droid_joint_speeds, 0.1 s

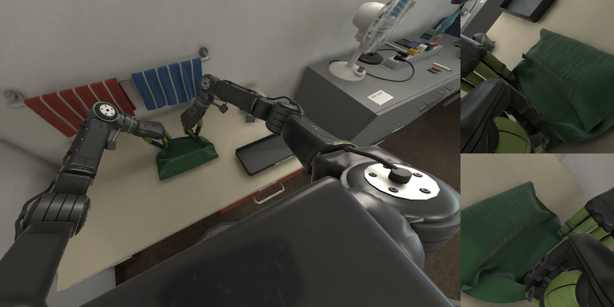R joints 63 21 -61 57 97 -77 -80, 550 -82 817, 5 5 -100, -24 97 4, 0, tips 16 41 124, 23 53 126, 4 50 125, -13 47 122, -28 49 110. L joints 56 13 -43 55 79 -86 -80, 551 63 815, 5 -5 -100, 25 97 -3, 0, tips 16 -42 123, 20 -56 125, 4 -56 125, -12 -51 122, -27 -53 109. Torso joints 393. Base. Head -26 57. Camera 87 -30 1348, 48 -23 -84, -44 -90 0

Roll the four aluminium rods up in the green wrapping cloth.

[-0.01, 0.07, 0.01, 0.15, -0.01, 0.03, 0.07, 1.00, 0.000, 0.000, 0.000, 0.000, 0.000, 0.000, 0.000, 0.000, 0.000, 0.000, 0.000, 0.000, 0.000, 0.000, 0.000, 0.01, 0.17, -0.20, 0.25, 0.19, 0.19, 0.11, 1.00, 0.000, 0.000, 0.000, 0.000, 0.000, 0.000, 0.000, 0.000, 0.000, 0.000, 0.000, 0.000, 0.000, 0.000, 0.000, -0.001, 0.000, 0.000, 0.00, 0.00, 0.00]
